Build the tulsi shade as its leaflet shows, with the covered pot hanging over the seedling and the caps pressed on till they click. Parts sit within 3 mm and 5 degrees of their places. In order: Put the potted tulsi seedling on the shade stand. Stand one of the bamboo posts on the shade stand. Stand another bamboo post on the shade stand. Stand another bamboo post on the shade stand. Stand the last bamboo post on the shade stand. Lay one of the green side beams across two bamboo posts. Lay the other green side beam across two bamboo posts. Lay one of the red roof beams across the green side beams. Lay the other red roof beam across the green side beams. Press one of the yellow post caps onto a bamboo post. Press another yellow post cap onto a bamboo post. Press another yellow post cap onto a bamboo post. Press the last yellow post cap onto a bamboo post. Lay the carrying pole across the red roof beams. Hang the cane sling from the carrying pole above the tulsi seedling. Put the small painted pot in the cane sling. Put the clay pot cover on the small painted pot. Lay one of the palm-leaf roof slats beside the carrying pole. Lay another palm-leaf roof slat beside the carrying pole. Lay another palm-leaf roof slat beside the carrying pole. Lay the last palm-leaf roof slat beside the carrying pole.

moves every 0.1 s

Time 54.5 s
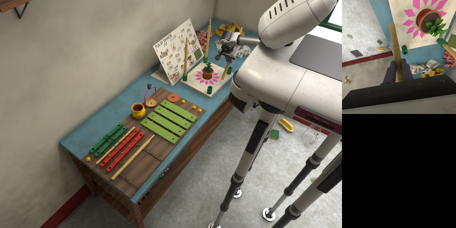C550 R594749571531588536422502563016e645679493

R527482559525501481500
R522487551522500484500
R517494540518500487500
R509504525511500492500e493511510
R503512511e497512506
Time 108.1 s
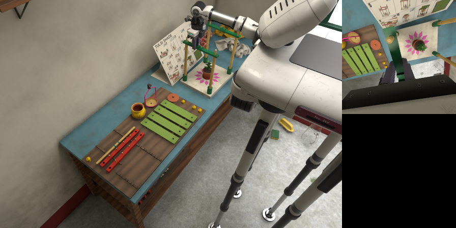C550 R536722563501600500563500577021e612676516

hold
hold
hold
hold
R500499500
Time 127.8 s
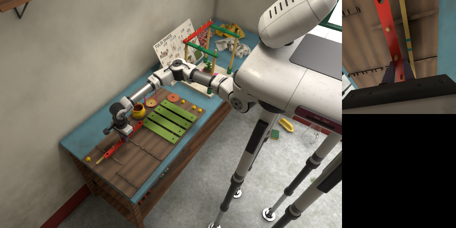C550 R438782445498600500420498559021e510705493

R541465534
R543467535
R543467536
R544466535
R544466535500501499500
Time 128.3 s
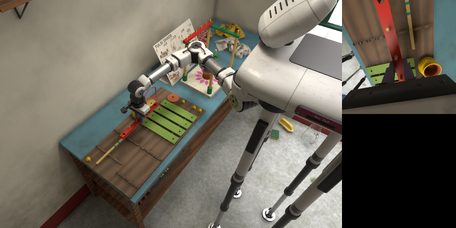C550 R458766461498600500420499559021e533694513

R543467535
R543467536
R543467536
R543467535
R543467535
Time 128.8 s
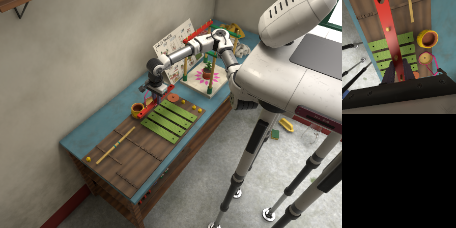C550 R482747482499600500420499560021e561683523

R543467535500501499500e557487504
R543467536e556489500
R542467536
R542467535501500499500
R542466535
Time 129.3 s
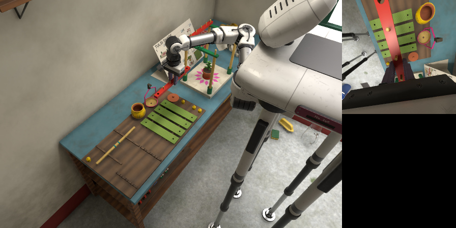C550 R504729500499600501421499561021e591677522

R542466536
R542467536
R543467536500501499500
R543468536
R544470537e537482477
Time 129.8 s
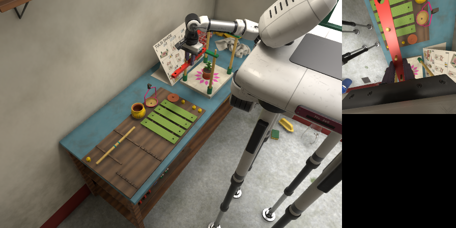C550 R527712519500600500421500561021e614673515

R544473538e534482476
R546478539e530492479
R547484540500501500500e527492479
R548489541e524488478
R548492541e520494482
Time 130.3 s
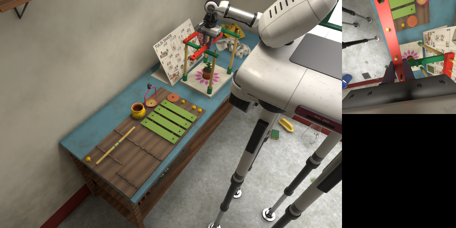C550 R551703540499600500422500562021e630666503

R548496541500501500500e516504488
R548498542
R547500541e509500492
R545501539e506491491
R538503532501501500500e504494494
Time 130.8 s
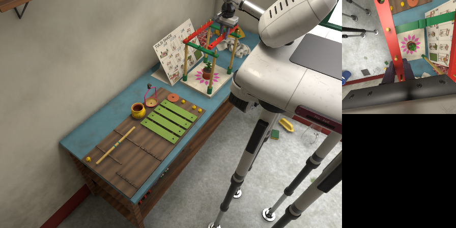C550 R576702561499600499422500563021e637666497

R529507525e503503498
R516513516
R507515507
R501511502
R500505500
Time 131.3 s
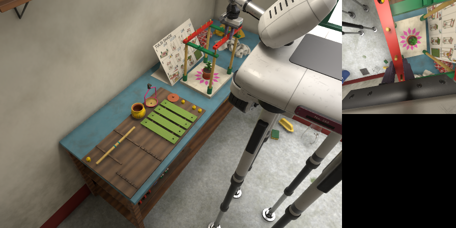C550 R582708566499600500423500563021e638669497

R500501500
hold
R500500500
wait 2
R500501500
R500503499499500500500
R500505499
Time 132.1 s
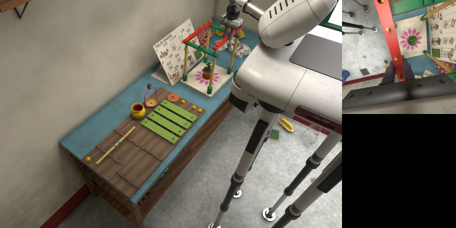C550 R582709566499600499423500563021e638669497

R500505499
R500505500
R500506500
R500506500
R500505500
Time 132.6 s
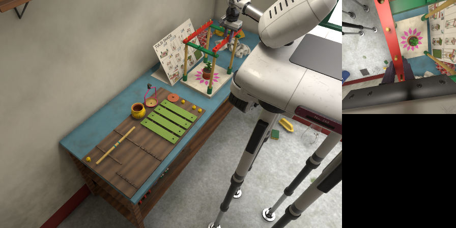C550 R582712566499600499423500563021e639671497

R500505500
R500505500
R500506500
R500505500
R500505500
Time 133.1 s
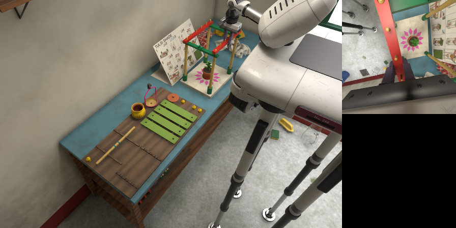C550 R582715566499600499423500563021e639672497

R500505500
R500505500
R500505500
R500505500
R500505500
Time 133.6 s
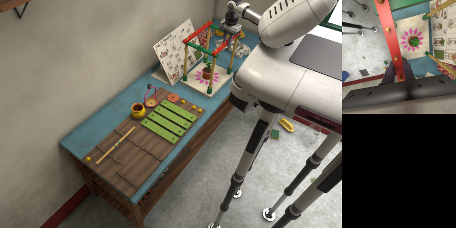C550 R582718566499600499423500563021e640674497

R500504500
hold
hold
hold
R499501500500500500519
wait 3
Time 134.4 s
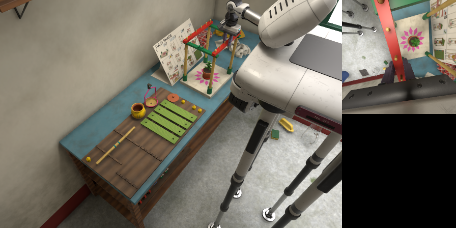C550 R582718566500600499423500563031e640674497

hold
hold
R500492500
R501478500
R494467494499504501493
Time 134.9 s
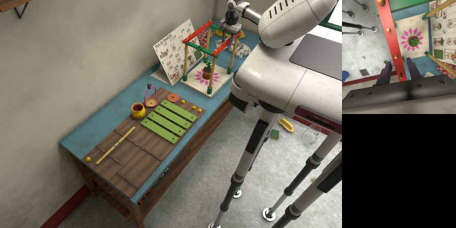C550 R582715566499600499423500563040e639672497

R482463483498510504500
R468466473497515507500
R458472464496519509500
R451482459496520509500
R448493458496518508500e499490496
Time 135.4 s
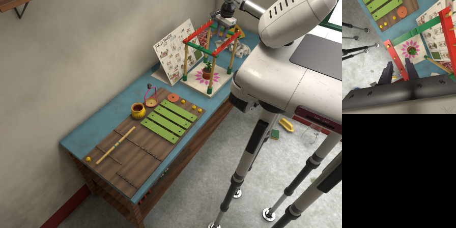C550 R568700554489599496440496580033e638665495

R447505459497514506500
R448516460498509504500
R448522461499506503500
R449525462499505503500
R449526462498505503500
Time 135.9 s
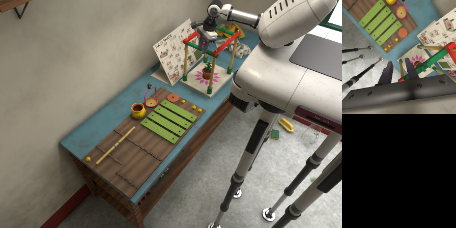C550 R538706531480598497458494591033e633662499

R450525462498505503500e477512524
R450525463499505503500e472512526
R449526463499505503500
R449525463499505502500
R450525462499505502500
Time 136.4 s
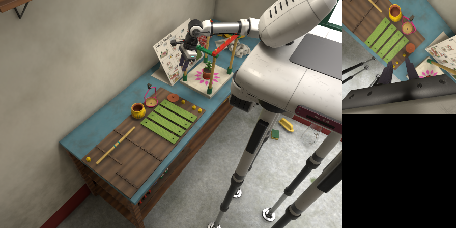C550 R512719511476597497467495594033e617664510

R450525463499505503500e452511524
R450525463499505503500e448516524
R450525463499505503500e443509518
R450524463500505502500e440501512
R450524463500505502500
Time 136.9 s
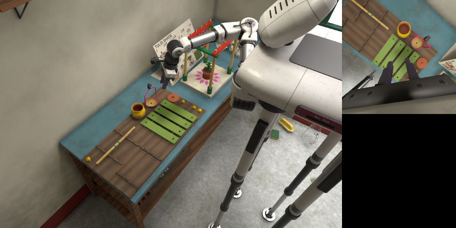C550 R486733492472596498476495597033e588667520

R449524464499505503500
R449525464499505503500
R450525464499505502500
R450524464500505502500
R449524464500506503500
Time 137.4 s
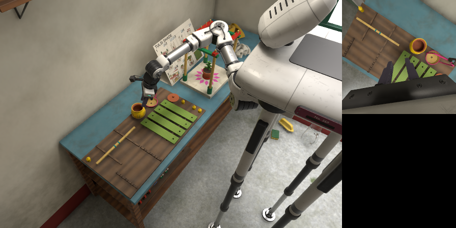C550 R459745472469595500486496599033e554671518

R449525464499506503500
R449525464499505502500
R449525464500505502500
R449524464500505503500
R449525464500505503500
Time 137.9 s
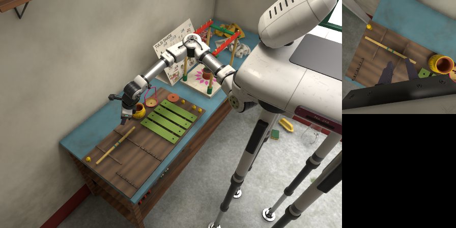C550 R433758452465594502496497600033e524681505

R449525465500505503500
R448525465500505503500
R448525465499505503500
R448525464499505503500
R448524464500505502500
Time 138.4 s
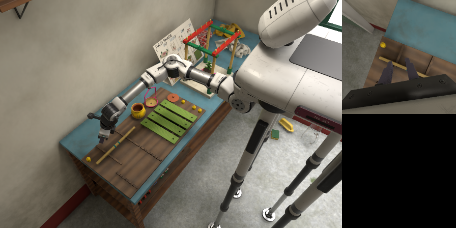C550 R407771433462592503505499600033e501694482

R452524467500505502500
R459523472500504503500
R470521481500503503500
R483519490
R492514498
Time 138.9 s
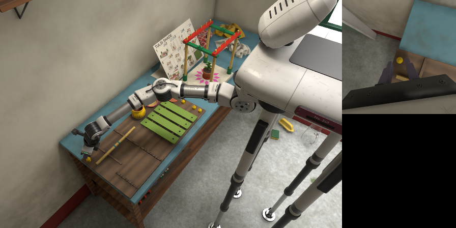C550 R390783419460592505512499599033e491706457

R497508501
R498503501
hold
hold
hold
R500507500500501500500
